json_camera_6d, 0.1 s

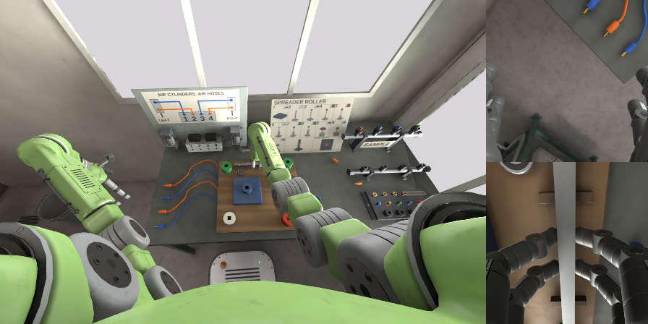R 67 9 939, 0 53 85, -4 -85 53, 10, tips 18 -13 146, 18 13 146, -18 13 146, -18 -13 146. L -494 96 668, 4 49 87, 71 60 -37, 126, tips 18 74 147, 18 -74 147, -18 -74 147, -18 74 147. Base. Camera 840, 0 -53 -85
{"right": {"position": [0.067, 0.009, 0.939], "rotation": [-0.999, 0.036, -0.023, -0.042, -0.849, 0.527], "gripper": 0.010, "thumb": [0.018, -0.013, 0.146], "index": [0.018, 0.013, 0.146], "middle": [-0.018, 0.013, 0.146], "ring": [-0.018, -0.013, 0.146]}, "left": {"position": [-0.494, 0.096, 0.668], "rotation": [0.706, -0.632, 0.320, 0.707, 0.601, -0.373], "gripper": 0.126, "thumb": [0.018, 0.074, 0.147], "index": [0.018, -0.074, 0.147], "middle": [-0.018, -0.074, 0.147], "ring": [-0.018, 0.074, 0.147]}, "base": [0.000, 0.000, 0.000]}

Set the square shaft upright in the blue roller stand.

{"right": {"position": [0.066, -0.001, 0.924], "rotation": [-0.999, 0.044, -0.026, -0.051, -0.857, 0.513], "gripper": 0.000, "thumb": [0.018, 0.000, 0.141], "index": [0.018, -0.005, 0.137], "middle": [-0.018, -0.005, 0.137], "ring": [-0.018, 0.005, 0.137]}, "left": {"position": [-0.494, 0.096, 0.667], "rotation": [0.706, -0.632, 0.320, 0.707, 0.601, -0.372], "gripper": 0.126, "thumb": [0.018, 0.074, 0.147], "index": [0.018, -0.074, 0.147], "middle": [-0.018, -0.074, 0.147], "ring": [-0.018, 0.074, 0.147]}, "base": [0.000, 0.000, 0.000]}
